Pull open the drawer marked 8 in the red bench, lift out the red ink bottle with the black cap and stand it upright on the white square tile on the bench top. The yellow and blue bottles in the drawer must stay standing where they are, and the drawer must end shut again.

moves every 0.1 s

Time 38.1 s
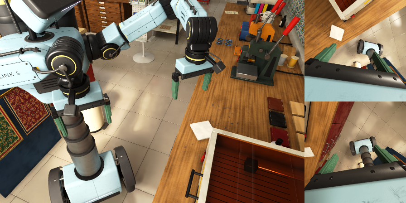C541 R453605337500600500408501460110e379561332 L531603377501600500409501460110e519551451

hold
L497506501500502499500
L493515502499504499493
L488529504498508498500
L483542506497512497495
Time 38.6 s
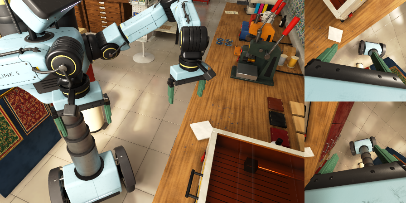C541 R453605337500600500408501460110e379561332 L527613378504600498405503468098e520554453

L480549507496514496500
L479552508496515496495
L479554510496516496500
L481555512496516496494
L482554513496515496500
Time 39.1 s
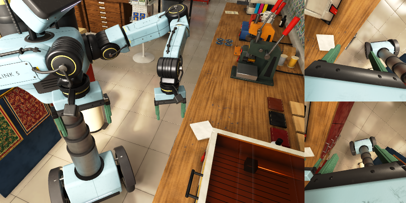C541 R453605337500600500408501460110e379561332 L516643384510599488401509497087e525569460

L483554514496515497494e506539514
L485554515496514496500e504543516
L486555516496513495494e502533513
L488555517496513495500e500523509
L490554518496512494494e496535515
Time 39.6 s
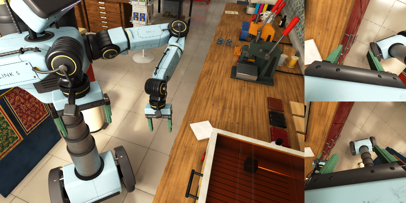C541 R453605337500600500408501460110e379561332 L509673392514597478404519522069e527587467

L493554518496510493500
L496554518495509491492e486552524
L500555519496508489500e481548524
L503555518496506488493
L508555517496503485500
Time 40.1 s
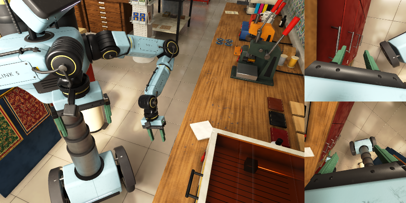C541 R453605337500600500408501460110e379561332 L508704402528591468414538533054e518615480

L513555516496500482493
L516552512497497479500
L520548508498495477497
L518539505499495480500
L513526503500496486500
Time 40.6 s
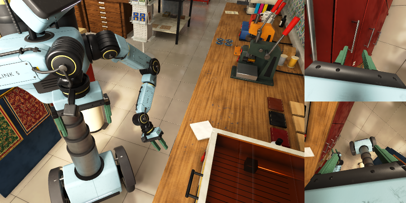C541 R453605337500600500408501460110e379561332 L516729407559574467431567527044e495644486

L509514501500498492500
hold
L502501501500499499500
hold
L501500500
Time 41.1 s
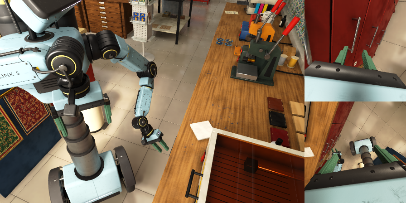C541 R453605337500600500408501460110e379561332 L517731407563570468434571526044e491648484

L504501507500499500500
L509503517499497501500
L514505530499494503500
L518506540499492503500
L518506539499492503500
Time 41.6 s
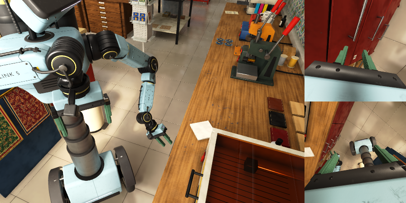C541 R453605337500600500408501460110e379561332 L524734421563572473429568518044e492643489

L514505530499494502500
L509503519500496501500
hold
L501500501
hold
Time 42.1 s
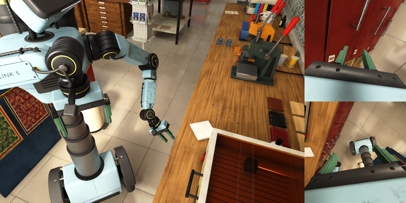C541 R453605337500600500408501460110e379561332 L527735428563573476428567514044e493639492

hold
L500501495500501500500
L500503487500502500496
L500505479500504499500e502510488
L500507473501505498500
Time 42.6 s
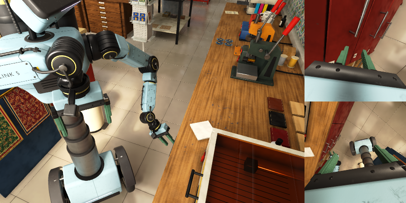C541 R453605337500600500408500460110e379561332 L528736421563573473429568518040e493642489

L501507470501505498500
L500506470501505499496
L500506470500505499500
L501507470500505498495
L503509475501504499500
